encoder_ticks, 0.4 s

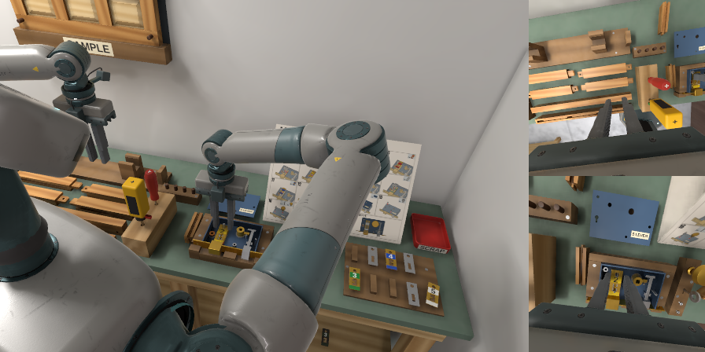R joints 100 6 -111 101 97 -69 75, 520 59 67, -1 -1 -100, 28 -96 0, 30. L joints 130 72 -117 129 -74 92 71, 426 386 231, -1 0 -100, 28 -96 0, 24. Torso joints 689. Base. Camera -41 -332 805, 69 34 -64, 47 -88 5
3185,2121,784,3197,3150,1263,2899,30,3525,2870,716,3517,1208,3091,2851,24,689,0,0,2048

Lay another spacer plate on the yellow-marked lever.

3220,2195,790,3221,3179,1245,2840,34,3527,2868,717,3516,1210,3092,2852,24,688,0,0,2048
